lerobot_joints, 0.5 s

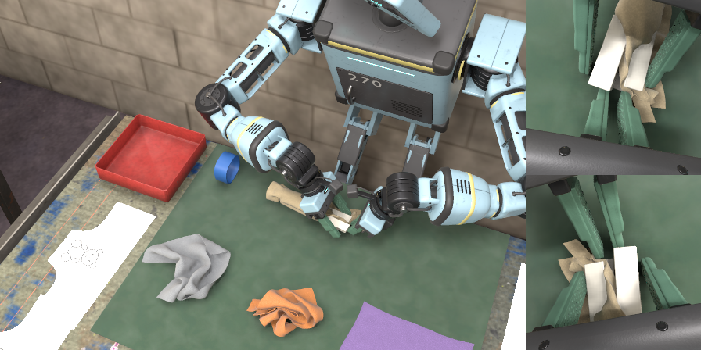R joints 93 25 -73 101 81 -66 -20, 477 31 870, -1 58 -81, 100 -1 -2, 62. L joints 93 37 -70 107 85 -75 -26, 478 70 873, -1 -47 -89, -100 1 1, 12. Torso joints 393. Base. Camera 1405 322 2158, -58 -31 -75, -44 90 -3
{"right_j1.pos": 92.9, "right_j2.pos": 25.3, "right_j3.pos": -73.0, "right_j4.pos": 101.5, "right_j5.pos": 81.3, "right_j6.pos": -66.3, "right_j7.pos": -20.0, "right_grip.pos": 56, "left_j1.pos": 92.9, "left_j2.pos": 37.1, "left_j3.pos": -69.9, "left_j4.pos": 107.3, "left_j5.pos": 84.6, "left_j6.pos": -74.8, "left_j7.pos": -25.6, "left_grip.pos": 11, "t1.pos": 392.8, "forward.pos": 0.0, "left.pos": 0.0, "turn_left.pos": 0.0}

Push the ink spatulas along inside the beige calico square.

{"right_j1.pos": 92.8, "right_j2.pos": 25.3, "right_j3.pos": -73.1, "right_j4.pos": 101.4, "right_j5.pos": 81.1, "right_j6.pos": -66.3, "right_j7.pos": -19.9, "right_grip.pos": 56, "left_j1.pos": 93.1, "left_j2.pos": 35.3, "left_j3.pos": -70.2, "left_j4.pos": 106.7, "left_j5.pos": 83.8, "left_j6.pos": -74.9, "left_j7.pos": -24.4, "left_grip.pos": 11, "t1.pos": 392.7, "forward.pos": 0.0, "left.pos": -0.1, "turn_left.pos": 0.0}
